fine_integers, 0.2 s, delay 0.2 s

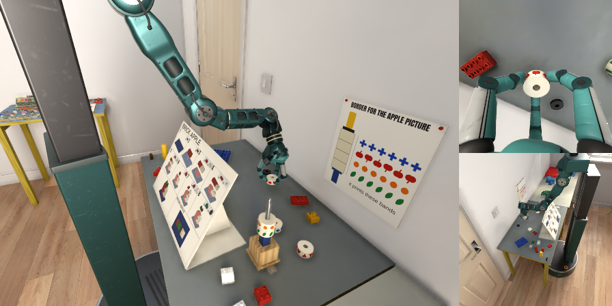R 476 -179 796, 1 0 -100, 16 99 0, 42, tips 0 -27 152, 26 15 152, -26 15 152. Base. Camera -137 -653 1304, 56 69 -47, 78 -62 2
47629,-17864,79594,2524,31252,3,4187,0,-2746,15172,2601,1502,15212,-2617,1511,15188,0,0,0

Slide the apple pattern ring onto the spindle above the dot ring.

45206,-22909,87176,2549,31637,340,2735,0,-1247,14565,528,375,14271,-705,362,14273,-2,0,4
